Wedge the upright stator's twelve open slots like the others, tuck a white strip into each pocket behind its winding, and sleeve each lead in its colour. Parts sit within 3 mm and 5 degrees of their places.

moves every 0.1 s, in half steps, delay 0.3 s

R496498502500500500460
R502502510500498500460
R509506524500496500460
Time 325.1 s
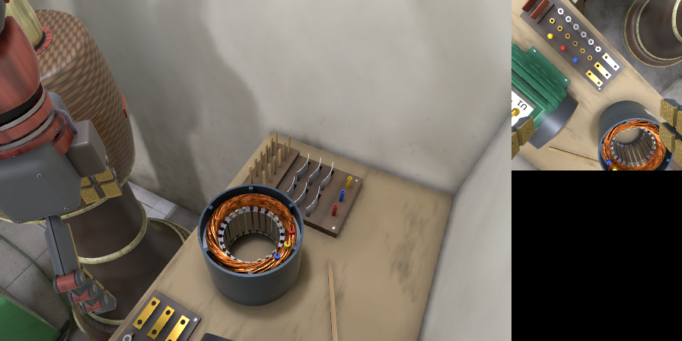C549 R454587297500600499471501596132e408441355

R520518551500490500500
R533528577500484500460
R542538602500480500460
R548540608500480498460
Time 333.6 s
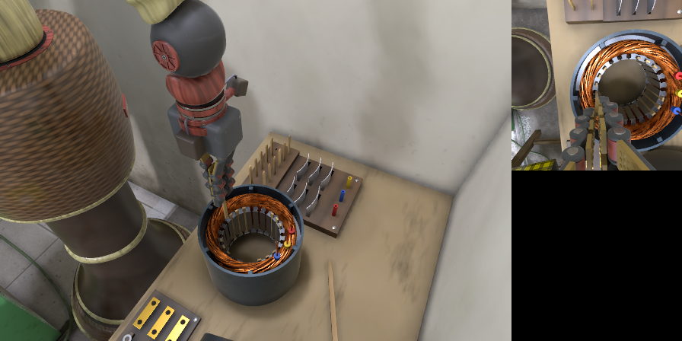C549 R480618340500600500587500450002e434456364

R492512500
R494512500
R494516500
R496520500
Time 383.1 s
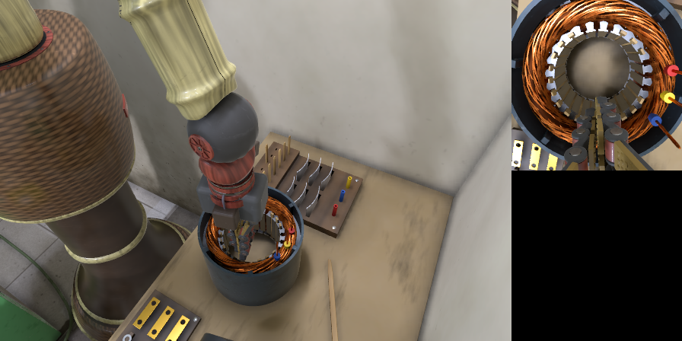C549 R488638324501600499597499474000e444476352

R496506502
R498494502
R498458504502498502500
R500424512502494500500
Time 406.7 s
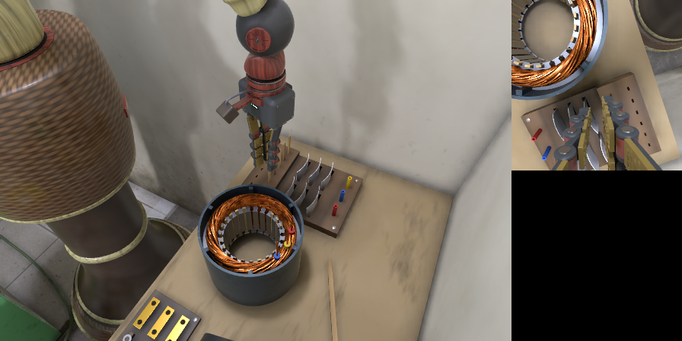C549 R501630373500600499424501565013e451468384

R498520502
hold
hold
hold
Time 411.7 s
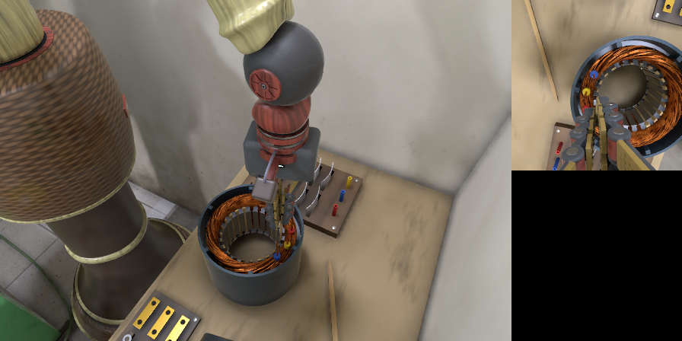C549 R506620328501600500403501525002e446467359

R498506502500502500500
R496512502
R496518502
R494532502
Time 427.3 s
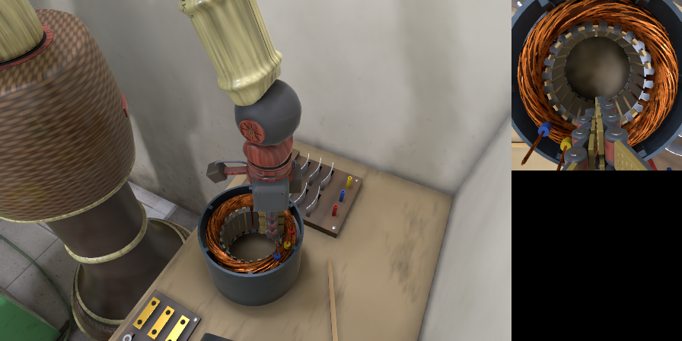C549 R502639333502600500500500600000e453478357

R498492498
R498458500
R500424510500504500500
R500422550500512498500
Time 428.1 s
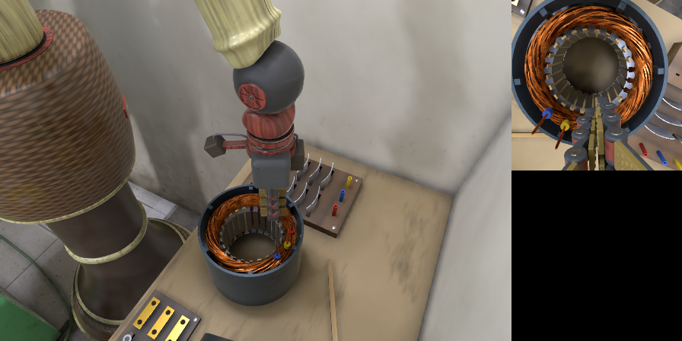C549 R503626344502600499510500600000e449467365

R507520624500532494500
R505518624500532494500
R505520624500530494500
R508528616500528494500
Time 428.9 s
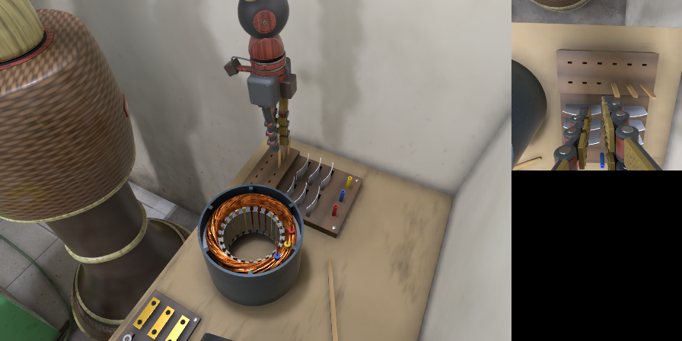C549 R507636392509599494548501588013e455470395

hold
hold
hold
hold
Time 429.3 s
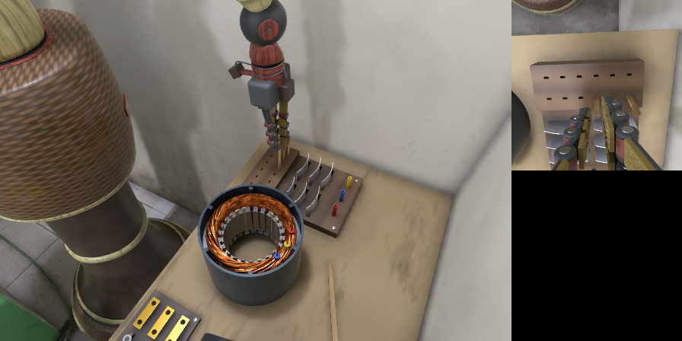C549 R507641392509599495549500587013e457474397

R498508502
R498518502498502500500
R498526500
R498524500
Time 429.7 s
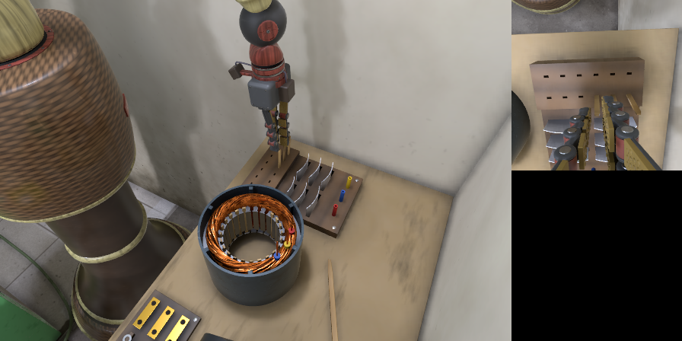C549 R507641393509599495549500587013e457475397

R496514500
hold
R498498500
R496498500500500498487
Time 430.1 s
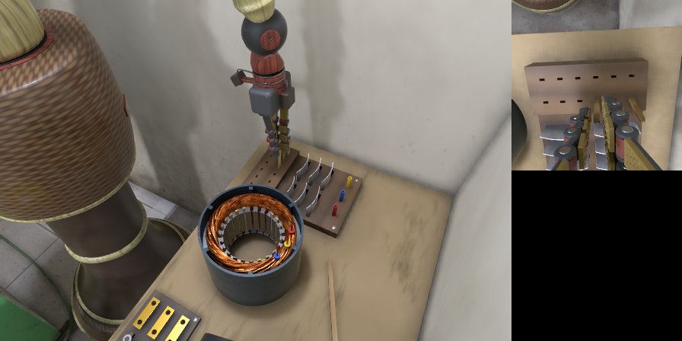C549 R507646393509599494550500586013e459479397

hold
hold
hold
hold
hold
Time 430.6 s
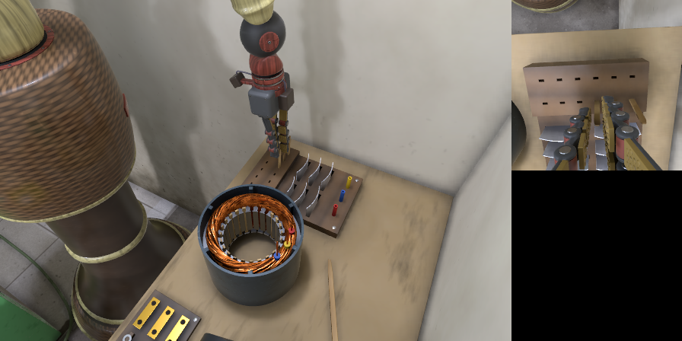C549 R507646393510599494550500587010e459479397

hold
hold
hold
hold
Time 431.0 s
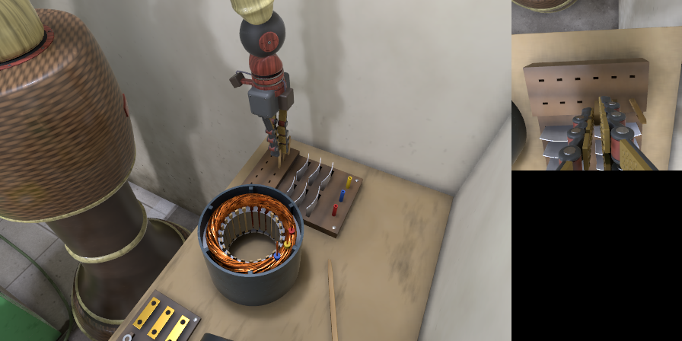C549 R507646393510599494550500587006e459479397

R498486502
R498472502
R498448500
R496428498500498500500
R494404492500492502500
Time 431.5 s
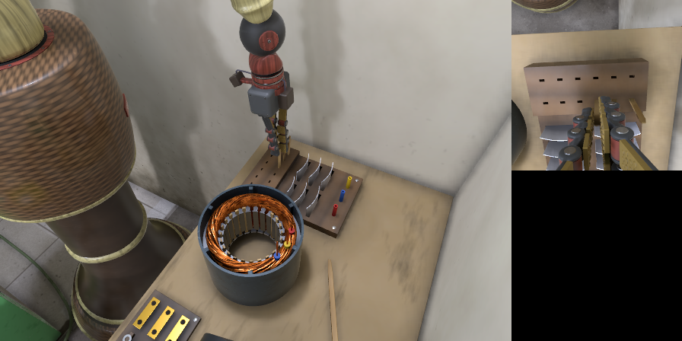C549 R507644393510599494550500586006e458477397

R493394482500480502500
R490408458500458502500
R484436435500440502500
R485454421502428502500
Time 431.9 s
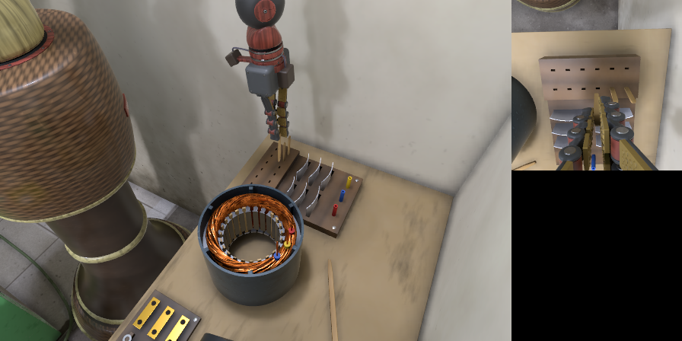C549 R507627391511599495545500589006e450463396

R485458417500424502500
R483456417500422500500
R481454419498420500500
R479452415498416500500
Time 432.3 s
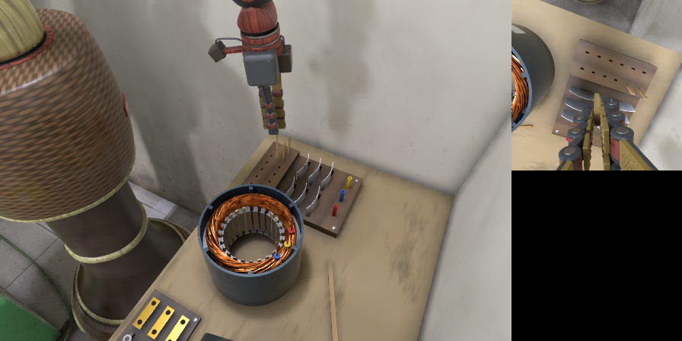C549 R504615377511599500501500600006e443455386

R481452409498412500500
R480464401498404500500
R480484401498404500500
R485536429498432500500
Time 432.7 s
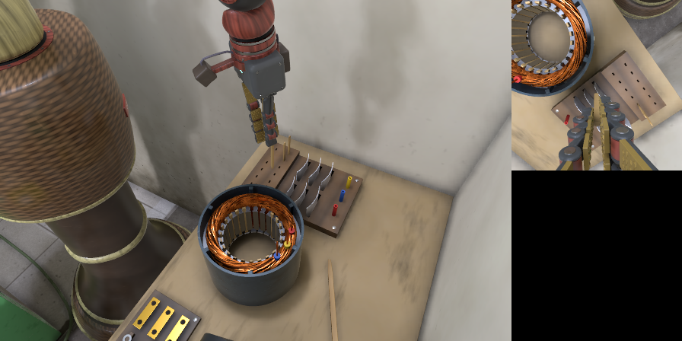C549 R501605357509599506440500580006e435451376

R491580466498464500500
R494590494
R496562502
R496526504
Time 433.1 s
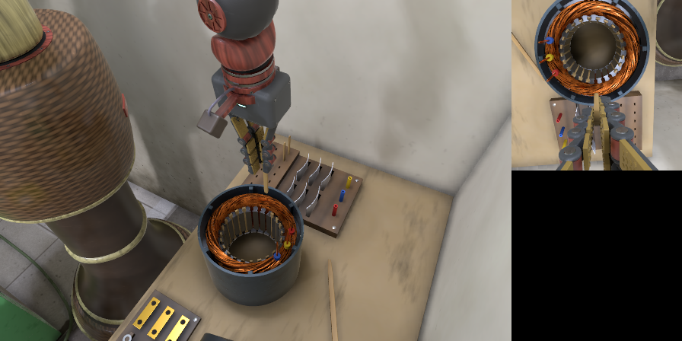C549 R498614344505599510413500550006e438457366

R494508504
hold
hold
hold
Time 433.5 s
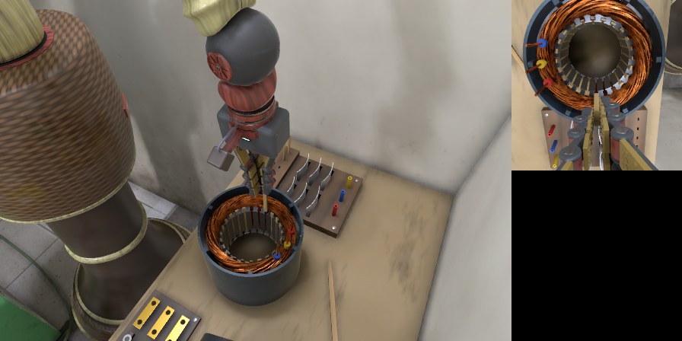C549 R498620345506599508413501550006e441462364

hold
hold
hold
R498500502
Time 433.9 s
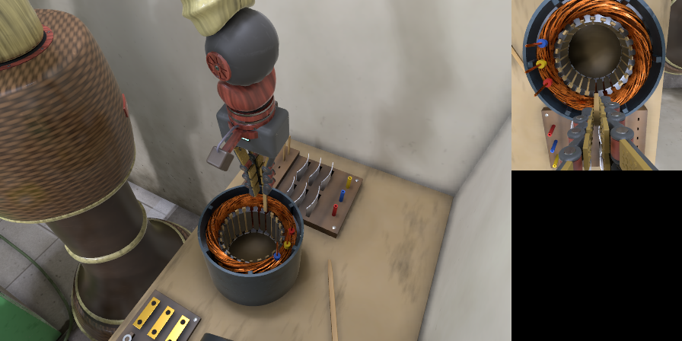C549 R498620345506599509413501550006e441462364

R498504500502500500500
R496510500
R494514500
R494520502
R496526502
R494538504
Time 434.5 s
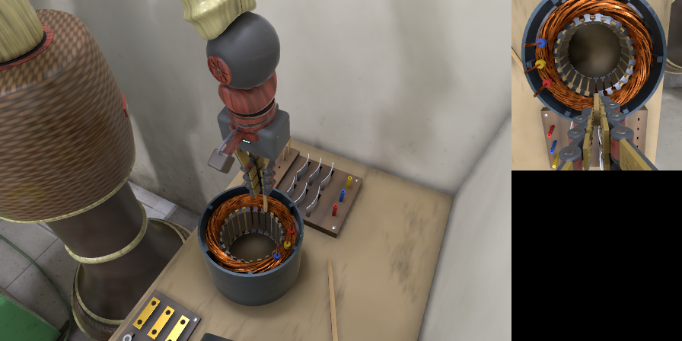C549 R498621344506599510413500550006e442464363

R494548504
R494550504
R494542502
R492528502
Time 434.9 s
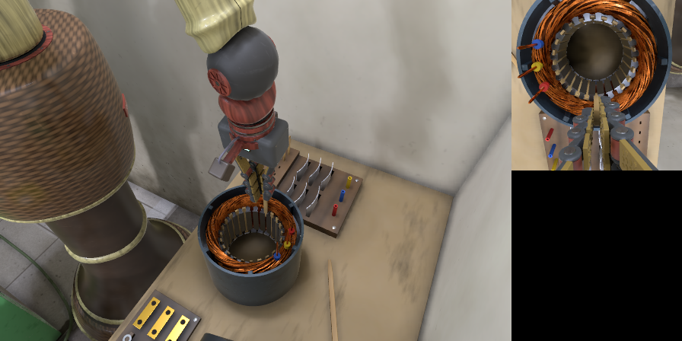C549 R498627344506599510413501550006e445467362

R492514504
hold
hold
R494506504500500502510
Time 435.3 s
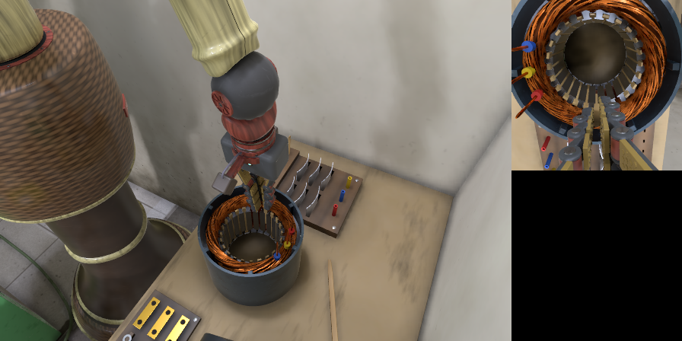C549 R498632344506599510413501550006e446471361

R494506504500500502505
hold
hold
hold
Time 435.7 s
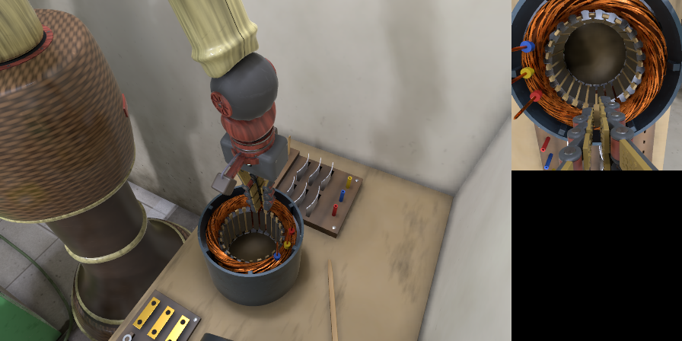C549 R498632344506599509413500550006e447471361

hold
R498490500
R498478500
R498470500
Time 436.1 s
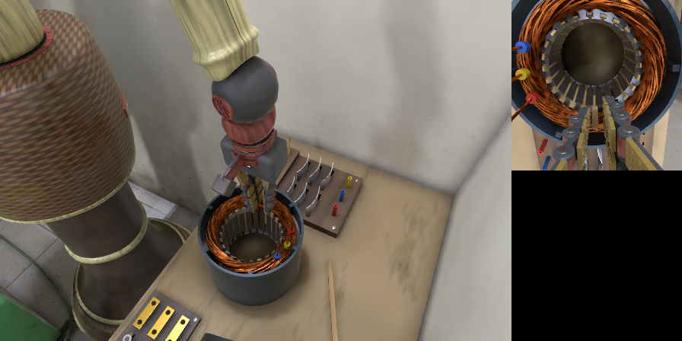C549 R498633345505599509413500550016e447472361

R498468500
R498476498498500502488
R498486492492500504500
R496496490488500506500
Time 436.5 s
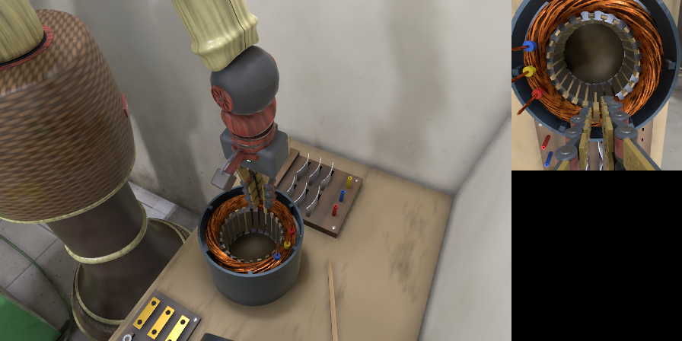C549 R498628344505599509413500550010e445468362

R496500490486500507500
R498498492490500506500
R498498496494500504500
R496502498
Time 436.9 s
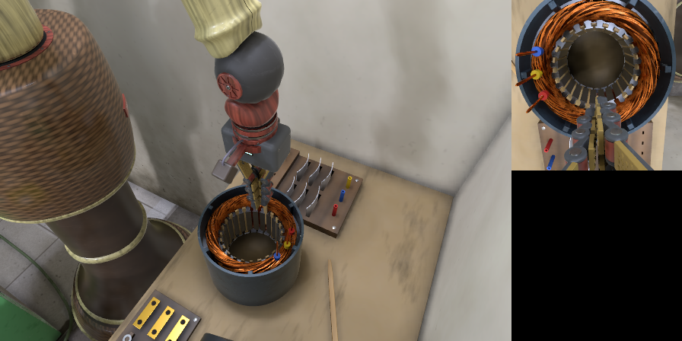C549 R498627342502600503413500550000e446467364

R494510502
R494520502
R494532502
R492544502
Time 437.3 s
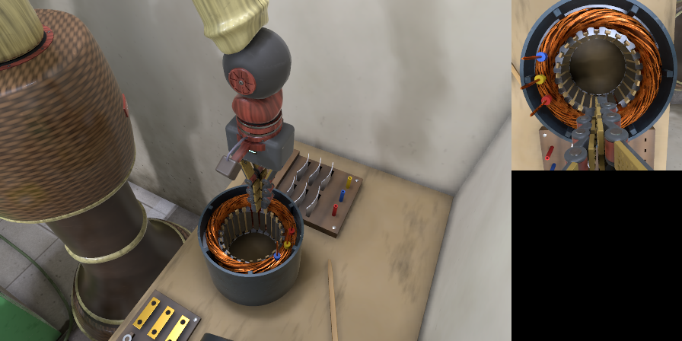C549 R498629342500600500413500550000e447468364

R492554504
R492552502
R492542502
R492528504
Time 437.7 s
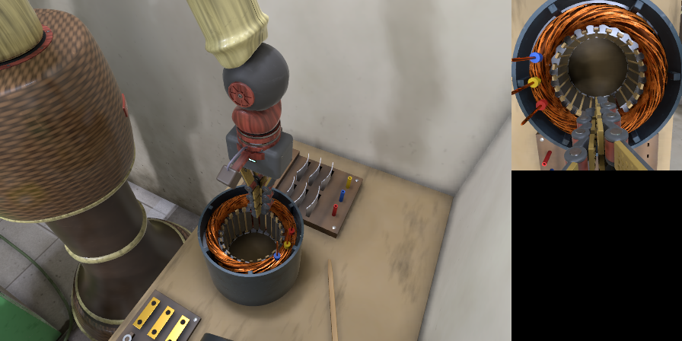C549 R498636342500600500413500550000e450472363

R492516504
hold
hold
R496504502
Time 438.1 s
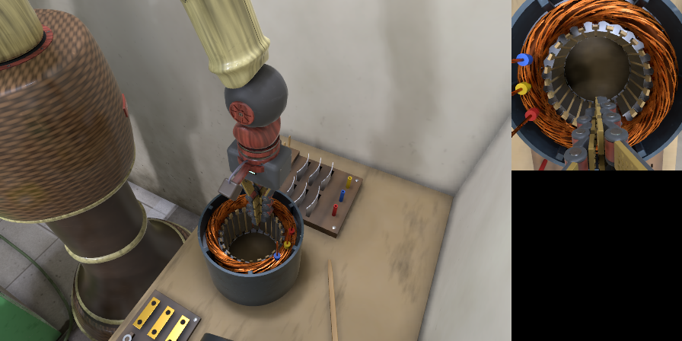C549 R498639342501600500413501550000e452476362

R500492500
R500456500
R500418506500504500500
R503404536500528498500
R507426570502554498513
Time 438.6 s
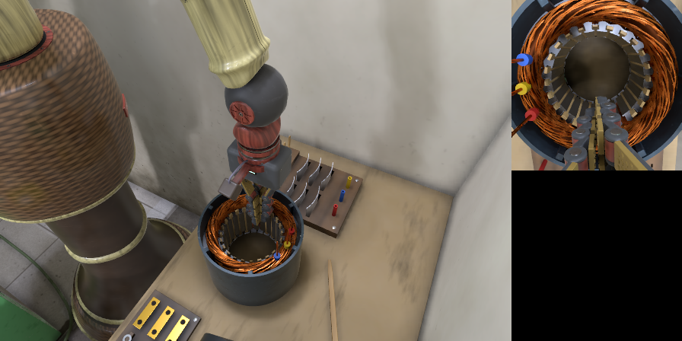C549 R498637341500600500413500550000e451474363

R518472601504576498500
R524514615504590496500
R523538623504596496500
R523540623504598494500
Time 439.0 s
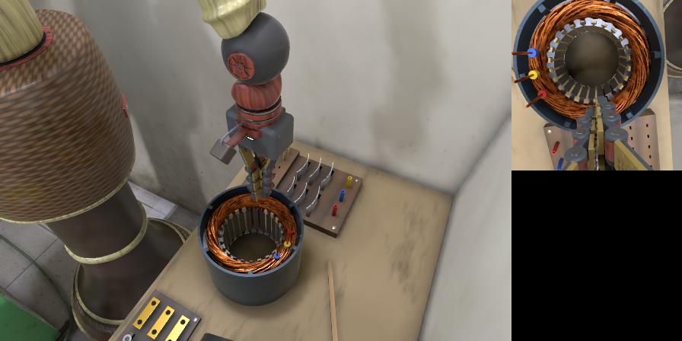C549 R501622353502600501433501574000e446463372

R522534615504592492500
R518532607502584492500
R516530599500578492500
R516530593500574494500
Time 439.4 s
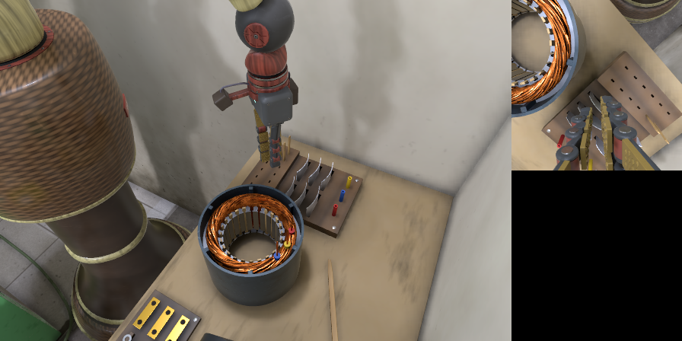C549 R506630377506600500492501600013e452466385

R515530581500564494500
R510532552502542496500
R501532526502522498500
R498520506
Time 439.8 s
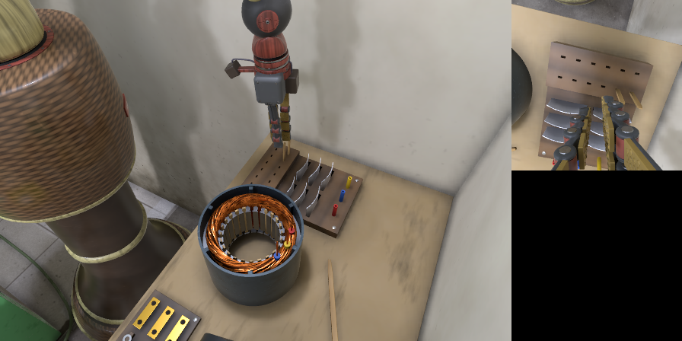C549 R510636395509599495541500591013e456471398

hold
hold
hold
R498508500
